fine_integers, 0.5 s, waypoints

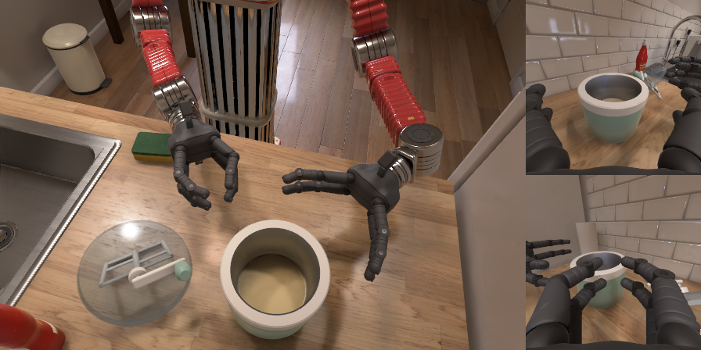R 650 161 164, 79 62 -3, 62 -79 0, 25, tips 18 -22 147, 18 19 147, -18 19 147, -18 -19 147. L 662 341 152, 79 -61 -11, -61 -79 0, 126, tips 18 96 132, 18 -96 133, -18 -96 133, -18 96 133. Camera 926 296 632, -57 -12 -81, -24 97 3
64979,16076,16434,-18704,-6494,-18128,2528,1842,-2243,14692,1842,1885,14697,-1842,1885,14697,-1842,-1883,14699,66158,34056,15165,19517,-6686,17515,12610,1842,9560,13152,1842,-9615,13259,-1842,-9615,13259,-1842,9615,13259

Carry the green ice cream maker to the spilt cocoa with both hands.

64961,15978,11015,-18751,-6539,-18015,436,1842,-1089,14691,1842,780,14704,-1842,780,14704,-1842,-779,14706,66185,34060,9743,19552,-6739,17364,12610,1842,9565,13149,1842,-9580,13177,-1842,-9580,13177,-1842,9580,13177
